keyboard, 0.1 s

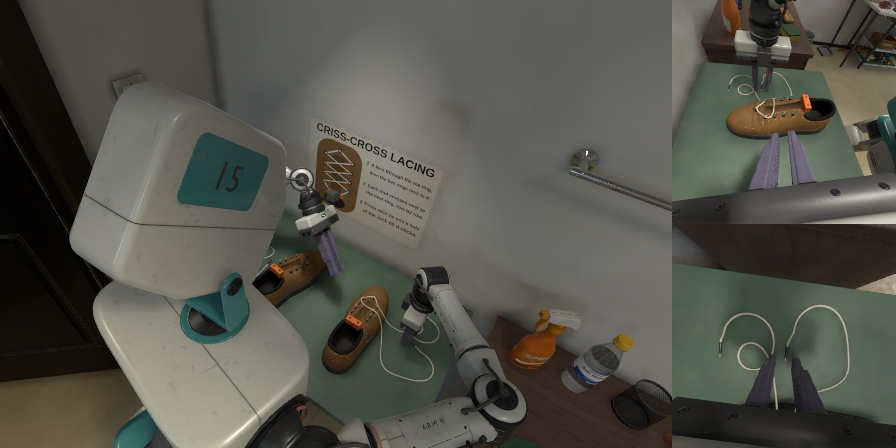R 286 904 517, 0 100 0, -56 0 -83, 26. L 71 763 630, 41 73 -54, -53 -29 -80, 15. Base. Camera 924, 6 68 73, 100 -9 0

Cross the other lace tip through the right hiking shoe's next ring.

R> d12 r6 w11
